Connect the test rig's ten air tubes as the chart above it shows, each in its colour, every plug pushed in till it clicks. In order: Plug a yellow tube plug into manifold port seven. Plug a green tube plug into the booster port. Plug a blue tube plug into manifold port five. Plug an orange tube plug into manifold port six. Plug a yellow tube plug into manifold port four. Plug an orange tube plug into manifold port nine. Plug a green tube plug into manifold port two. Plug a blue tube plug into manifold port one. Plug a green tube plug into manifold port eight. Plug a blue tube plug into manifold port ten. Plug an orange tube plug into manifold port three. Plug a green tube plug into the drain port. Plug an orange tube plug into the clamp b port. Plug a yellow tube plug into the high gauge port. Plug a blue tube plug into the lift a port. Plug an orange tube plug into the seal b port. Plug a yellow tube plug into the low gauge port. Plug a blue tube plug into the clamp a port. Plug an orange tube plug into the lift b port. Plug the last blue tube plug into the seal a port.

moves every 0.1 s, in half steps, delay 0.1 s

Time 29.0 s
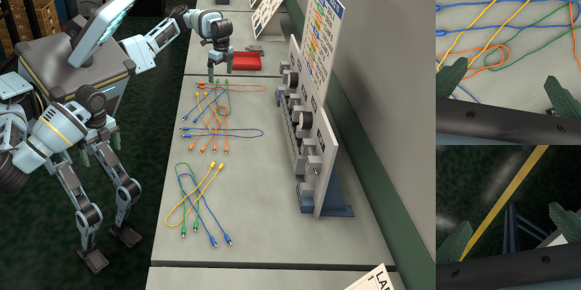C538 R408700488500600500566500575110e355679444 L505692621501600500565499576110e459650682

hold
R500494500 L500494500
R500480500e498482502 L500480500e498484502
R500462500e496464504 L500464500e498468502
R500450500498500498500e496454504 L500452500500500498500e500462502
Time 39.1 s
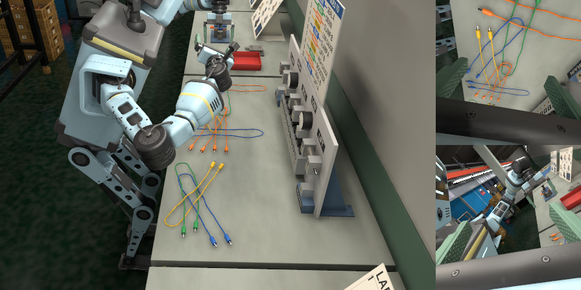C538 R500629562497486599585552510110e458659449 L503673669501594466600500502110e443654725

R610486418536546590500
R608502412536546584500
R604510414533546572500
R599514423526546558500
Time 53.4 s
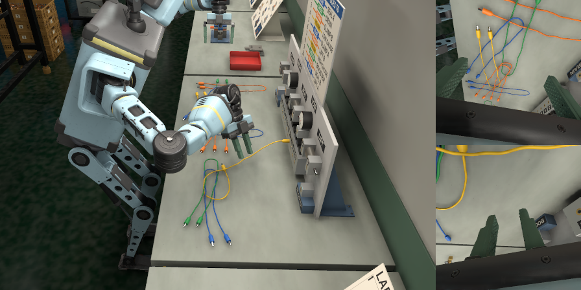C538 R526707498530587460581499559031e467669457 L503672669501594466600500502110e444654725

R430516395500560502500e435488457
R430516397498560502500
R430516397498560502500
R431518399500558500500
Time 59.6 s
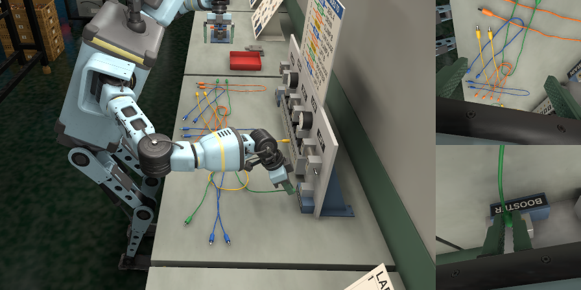C538 R562714465550587499501500600012e460667451 L503672669501594466600500502110e444654725

R503504510
R503506510
R503506510
R503506508
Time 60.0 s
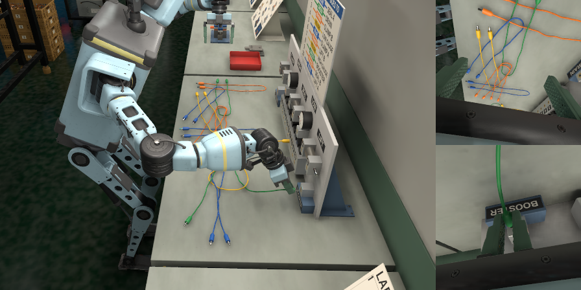C538 R563715468549587499501500600012e461668452 L503672669501594466600500502110e444654725

R503504508
R504504506
R508502503
R510500501
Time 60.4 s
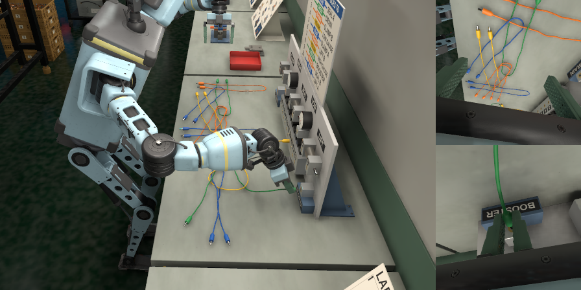C538 R564716469549587499502500600012e462668453 L503672669501594466600500502110e444654725

R512498501
R512500501
R512500499
R514500499
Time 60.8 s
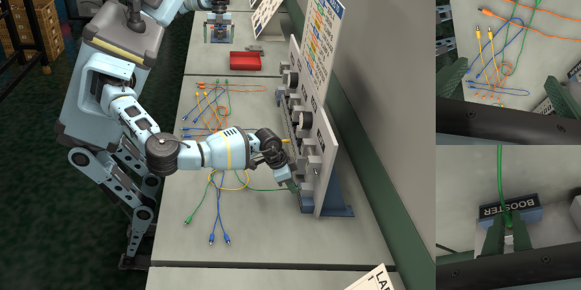C538 R566716469549587500501500600012e464669454 L503672669501594466600500502110e444654725

R516500499
R516500499
R518500499
R520500499
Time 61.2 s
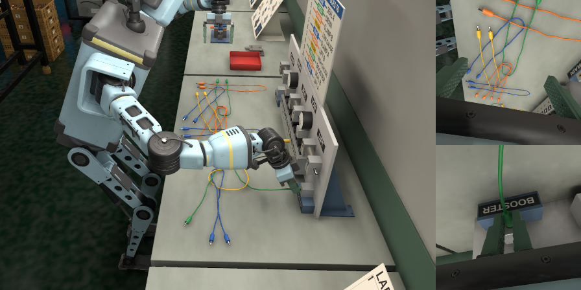C538 R567716469548588500501500600012e466669456 L502672669501594466600500502110e444654725

R522500498
R520500499
R502502500500500498500
hold
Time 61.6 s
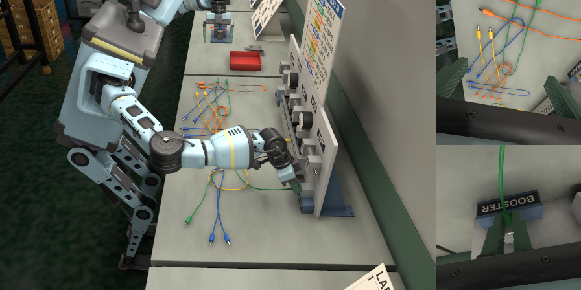C538 R568716469548588500501500600012e467669457 L502672669501594466600500502110e444654725

hold
hold
hold
hold
R500500500500500498500
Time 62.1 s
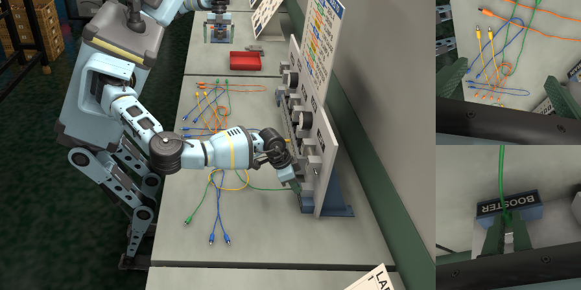C538 R568716469548588500501500600012e467669456 L503672669501594466600500502110e444654725

R498500500
R496500500
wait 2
R500500500500500500500
hold
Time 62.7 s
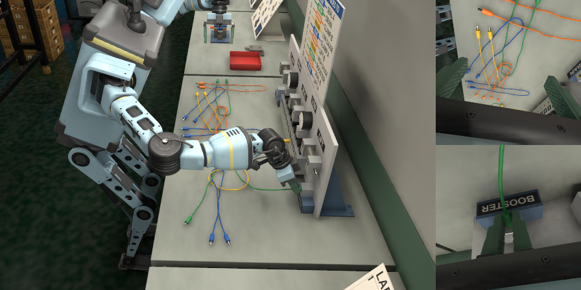C538 R568716469550587499501500600012e466669456 L503673669501594466600500502110e444654725

hold
hold
R498500500500500500516
hold
hold
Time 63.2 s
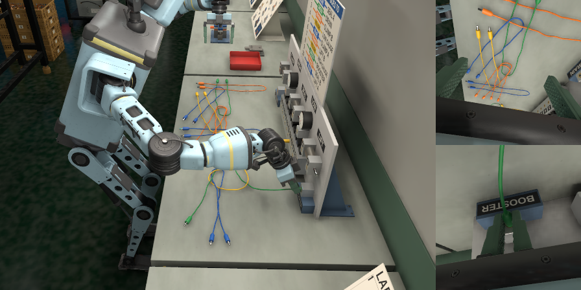C538 R568716469550587499501500600013e466669456 L503673669501594466600500502110e444654725

hold
R496496500 L498504496500504500496
R484486499500498502500 L493512484498512500500
R464474503500492502511 L484524467496524500486
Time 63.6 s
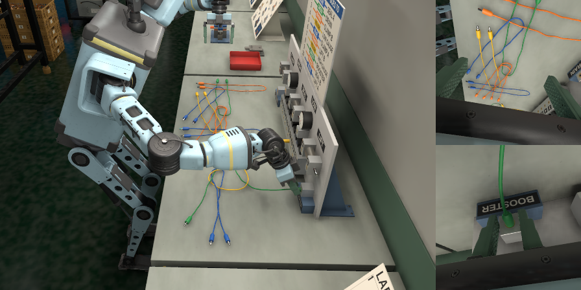C538 R568716469550587499501500600028e465669455 L503673668500594466600500501108e444654725

R441464510500480502500 L472540446494542500500
R417462518498464506526 L463554430494558500485
R398464527499446508500 L456564421492566503500
R388464536499434510520 L454568415490570505484
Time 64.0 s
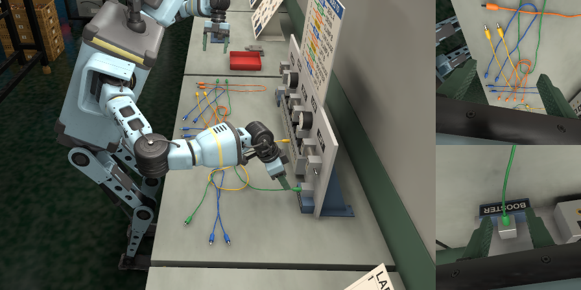C538 R555709472547588506486500599053e456666449 L497681658490593464596500471079e448657724

R389458542497428510500 L454568413492572505500e566532463
R397446547497426508513 L454568415492572507484
R405434551496424506500e471472488 L454568419494572506500
R410426553494424506512 L456568423494570506487
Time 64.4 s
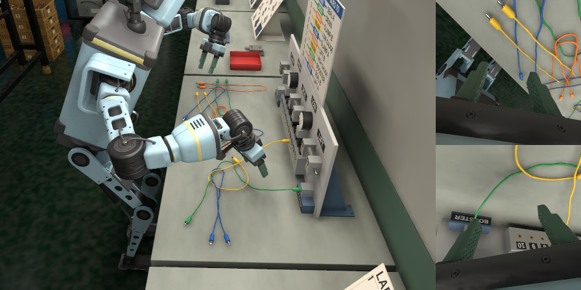C538 R532699481533591525439500579085e443661442 L487696639467590471567500426049e461665716

R412422552494424504500 L461562429494564506500
R415422550494426504509 L466552438496554506496
R421426546496430504500 L477536458498538504500
R433438539496440502503 L486522477500522502500
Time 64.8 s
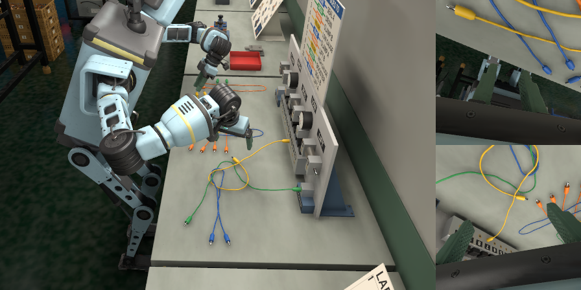C538 R513683492514593534406501535107e441657441 L479710623452587488524500403032e476675700

R454456527496458502500 L495508490
R471472518498476502500 L500502498500502500500
R489488509500488502500
L500500500
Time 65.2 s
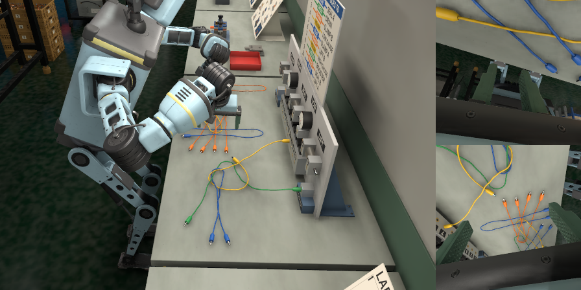C538 R502673498501594534400500503110e444655442 L477713620450587493514500401032e479678695

hold
hold
hold
B500496500
B500491500
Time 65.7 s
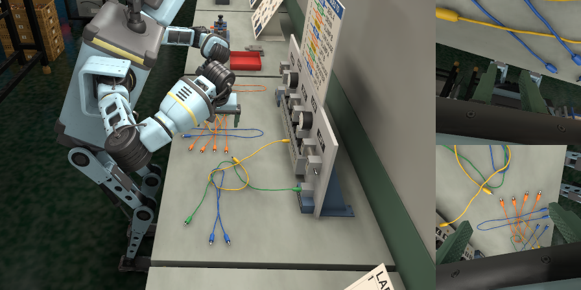C538 R501673498500594534400500501110e444655442 L477713620451587493514500401032e479678696

B500486500
B500482500
B500478500
B501474500
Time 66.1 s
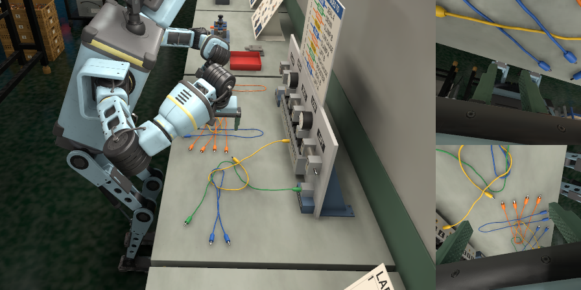C538 R502673493500594534400500501110e444655437 L477713614451587493514500401032e479678690

B501471500
B500468500
B500466500
B500464500
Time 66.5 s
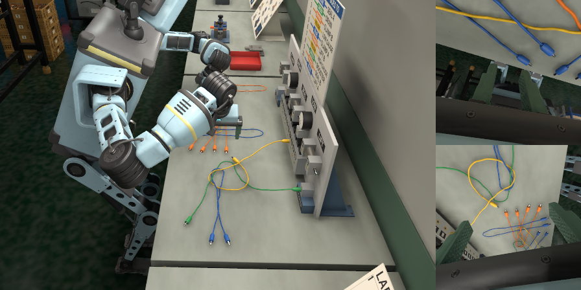C538 R502673481500594534400500501110e444655424 L477713602450587493514500401032e480678678

B500463500
B500463500
B501464500
B501465500
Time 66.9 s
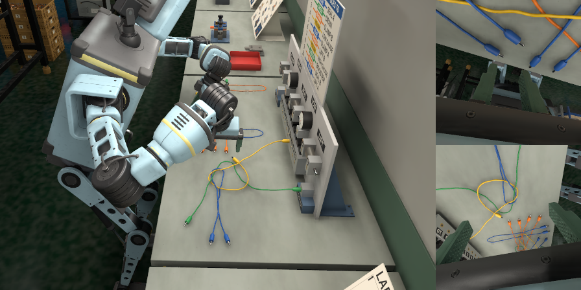C538 R502673464500594534400500501110e444655408 L477713586450587493514500401032e480678661

B500467500
L500500500 B500470500
B500473500
B500477500
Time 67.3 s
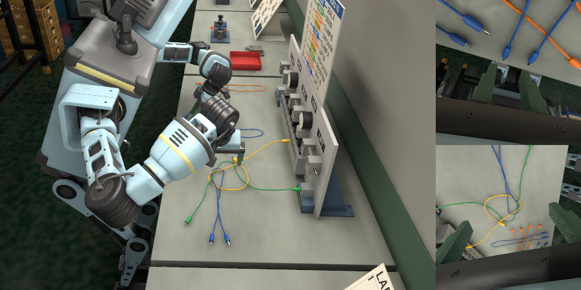C538 R502673450500594534400500501110e445655394 L478713571450587493514500401032e480678647

B500481500
B500485500
B500489500
B500494500
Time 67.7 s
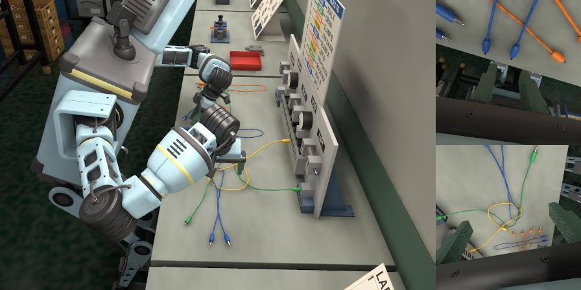C538 R502673441500594534400500501110e445655385 L478713562451587493514500401032e480678638

hold
hold
hold
hold
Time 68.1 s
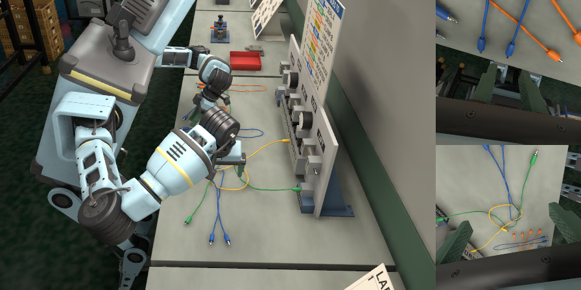C538 R502673440500594534400500501110e445655383 L478713561451587493514500401032e480678636

hold
L496508498
L492516499500502500500
L486530499500504500500
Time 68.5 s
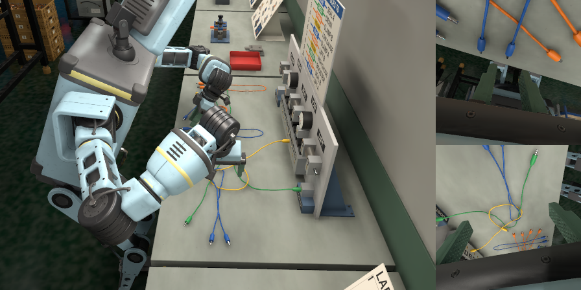C538 R502673439500594534400500501110e445655383 L477713561451587493514500401032e480678637

L482540497500504500497
L484544497500504500500
L488540497
L492534499500502500500
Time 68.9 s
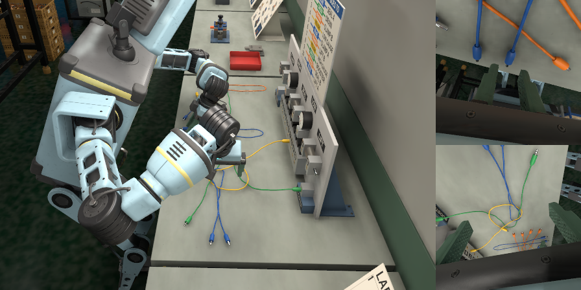C538 R502673439500594534400500501110e445655383 L474721560450587495511500401029e478682636

L496528498
L500522500
L500514500500500500471
hold
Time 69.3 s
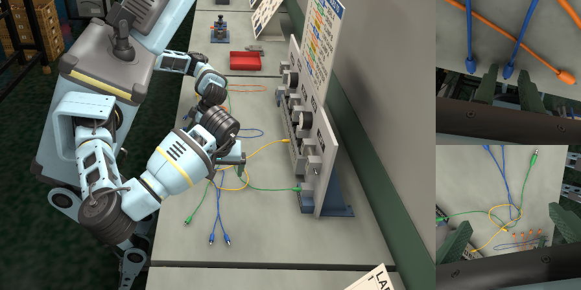C538 R502673439500594534400500501110e445655383 L473728560450586495510501401029e477685636

hold
hold
L502496500
L506480500500494500500
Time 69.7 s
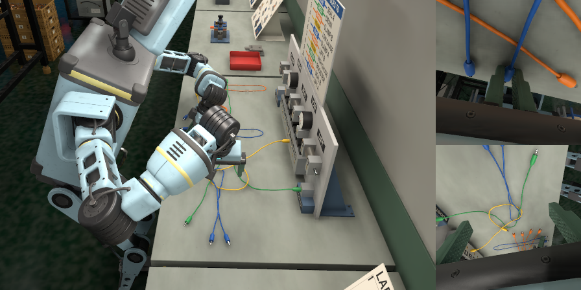C538 R502673439500594534400500501110e445655383 L473728560450587495510501401013e477686636

L512462499500486500500
L524452498500472500500
L538450497500456500500
L558460498500434500500e482470533
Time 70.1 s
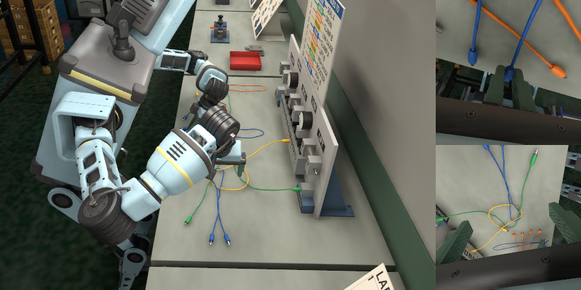C538 R502673439500594534400500501110e445655383 L476721560451587490521500402013e477683638

L574472497500418500500e475474540
L584480498500406500500e471482538
L590486498500400500500e470488534
L596488499500398500500e476488526
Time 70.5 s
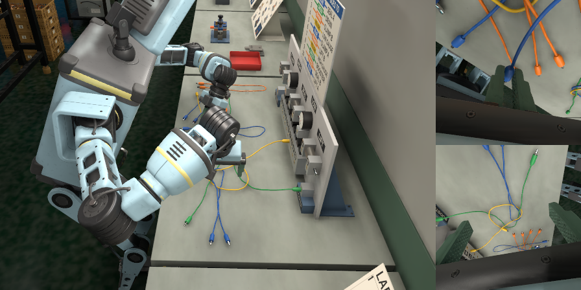C538 R502673439500594534400500501110e445655383 L491714559465587464572500431013e472677645

L596488503502398500500e481488521
L597488505502398500500e489488513
L597488507500398500500
L597488509500398500500
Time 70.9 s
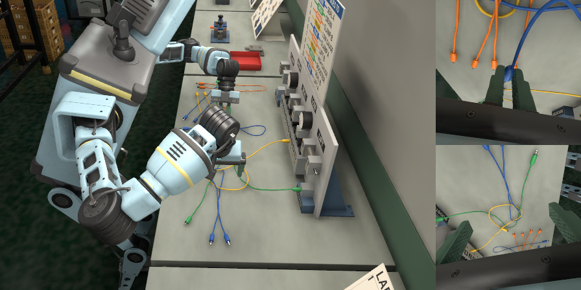C538 R502673440500594534400500501110e445655383 L512711560500587450600501501013e468675650

L595490511502400500500
L595488513502400498500
L593492515502402498500
L591498516502412500500e548498448
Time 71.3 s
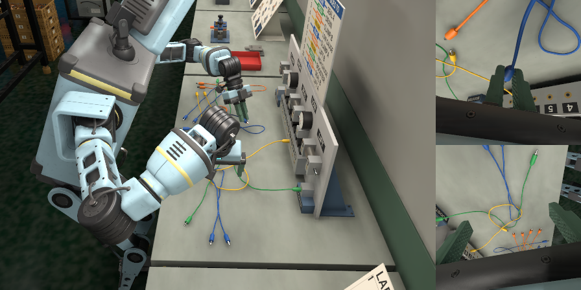C538 R502673440500594534400500501110e445655383 L533708563535587464571501570013e473674646

L591504514502424500500e550498442
L587512510502440500500e546502441
L579518508502454500500
L563518506502466500500
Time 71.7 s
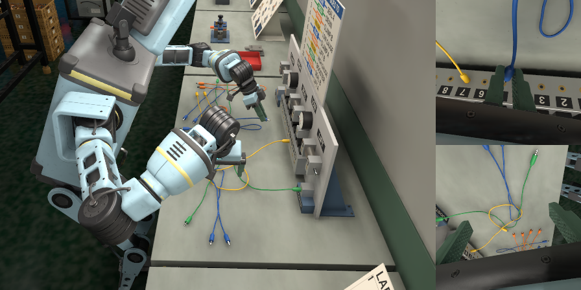C538 R502673439500594534400500501110e445655383 L553709566548587489521501598013e483674634

L546514505502478498500
L526508502502488498500
L512504499502494500500
hold
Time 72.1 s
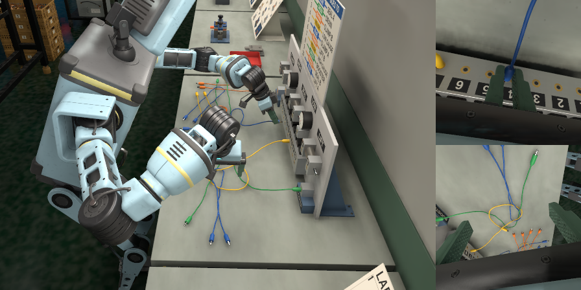C538 R502673439500594534400500501110e445655383 L563712567550587498502501600013e487675627

hold
hold
hold
hold
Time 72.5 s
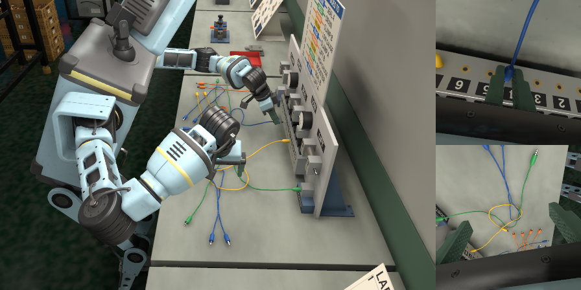C538 R502673439500594534400500501110e445655383 L564712567550587499501500600013e488675626

hold
hold
L500502498
L502502496
L501504492
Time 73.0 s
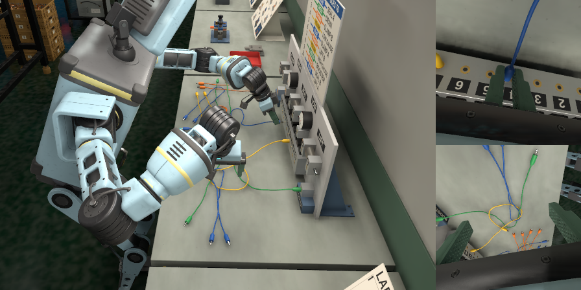C538 R502673440500594534400500501110e445655383 L564712566550587499501500600013e488675626

L501504490
L501506488500500498500
L501506488
L501506490
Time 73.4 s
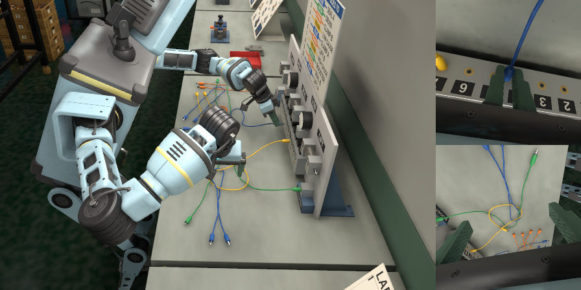C538 R502673439500594534400500501110e445655383 L564713564550586500501500600013e488676624

L501504490
L501504490
L501506490
L501506490500498498500
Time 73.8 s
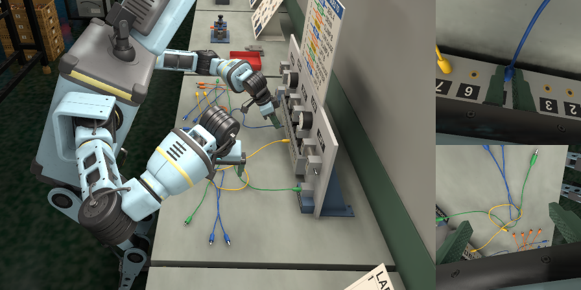C538 R502673439500594534400500501110e445655383 L565714562551586499501500600013e489677622

L503504490
L503504492
L506502496
L510502499
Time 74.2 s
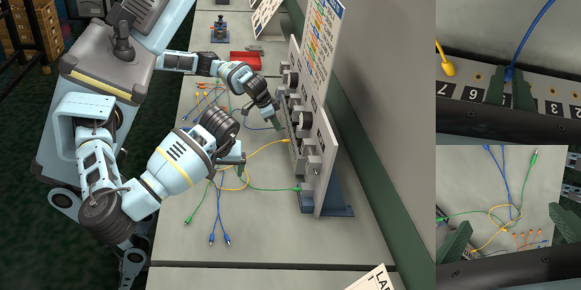C538 R502673439500594534400500501110e445655383 L565716560551586500500500600013e489677621

L512500499
L512500499
L510498499
L512500499
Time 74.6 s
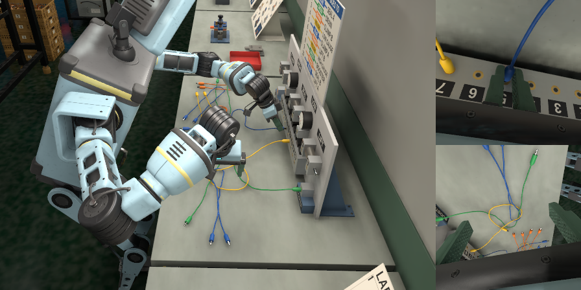C538 R502673440500594534400500501110e445655383 L567716560551586500500500600013e490677619

L516500499
L516500499
L518500499
L520500501
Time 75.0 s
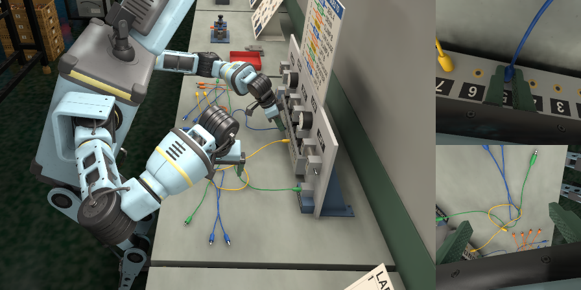C538 R502673440500594534400500501110e445655383 L569716560550586500500500600013e491677618

L520500501
L518500499
L502500500500500498500
hold
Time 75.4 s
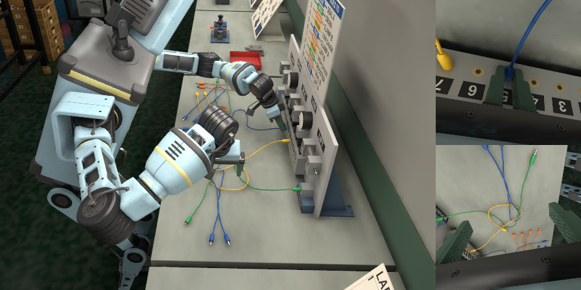C538 R502673440500594534400500501110e445655383 L570716560550587500500500600013e491677616

hold
hold
hold
hold
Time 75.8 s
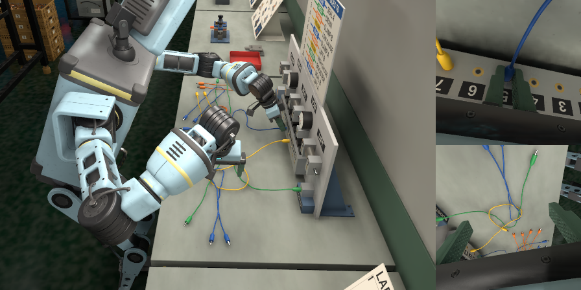C538 R502673439500594534400500501110e445655383 L570716560550586500500500600013e491677617

L500500500500500498500
L496500500
hold
hold
hold
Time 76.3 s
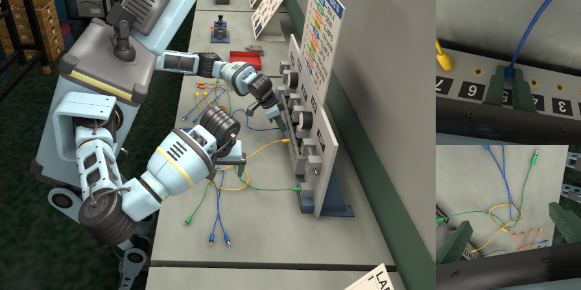C538 R502673439500594534400500501110e445655383 L570716560551586500500500600013e491677618

L498498500500500500500
hold
hold
hold
L498500500500500500516
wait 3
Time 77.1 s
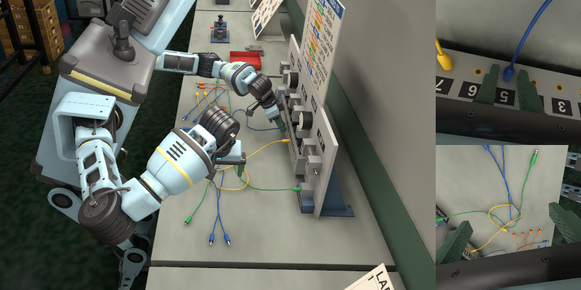C538 R502673440500594534400500501110e445655383 L570716560551586500500500600029e491677618

L496496500
L484486501500502500500
L464474499500510500500
L437464494500524502500
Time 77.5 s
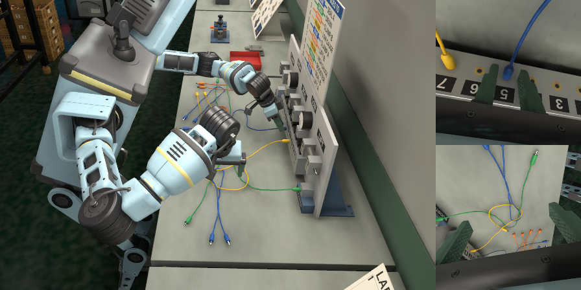C538 R502673439500594534400500501110e445655383 L567714560551586499502500600029e490677619

L415460486500540502500
L394466481500558500500e467488567
L384478476500574502500
L380492471500584502500
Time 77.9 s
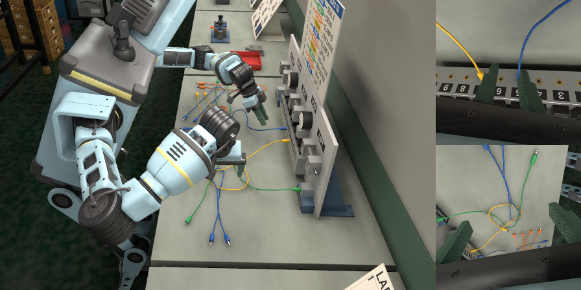C538 R502673439500594534400500501110e445655383 L547706557548586482536499593029e485675630

L379504467498590502503
L379518465498594502500
L381526462500598502500
L381530464500600502500e487510511
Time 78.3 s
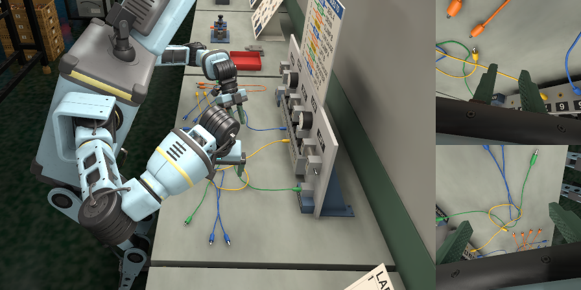C538 R502673440500594534400500501110e445655383 L521708549525586457587499550032e477676641

L383532466498598502500e494512500
L392532472498590500500e503518490
L406530477498576500500e509520481
L435522485500552502500
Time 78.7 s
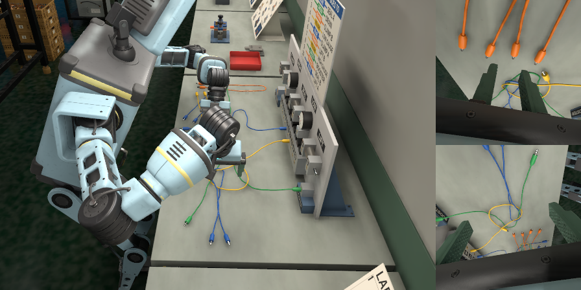C538 R502673439500594534400500501110e445655383 L497715543492587451598499482032e475679642

L461512493500532502500
L484506497
L496502498500504500500
L500500500
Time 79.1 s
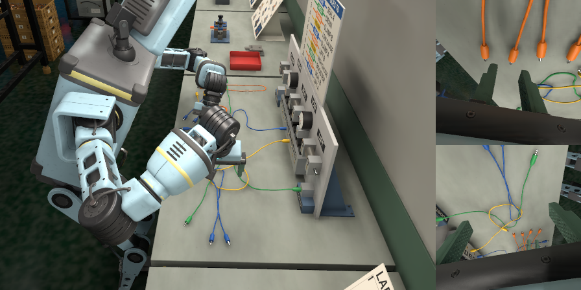C538 R502673439500594534400500501110e445655383 L490717541481587454593500463032e476682639

hold
L502502500500498500500
L502510494
L501520490500496500500
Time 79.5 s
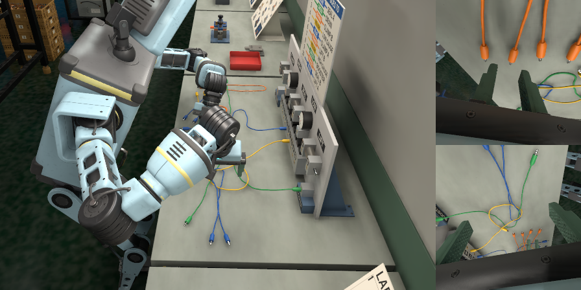C538 R502673440500594534400500501110e445655383 L490718541481587454593500463032e477682639

L501530488500496500500
L501536488500496500500
L499534492
L500528498500498500500
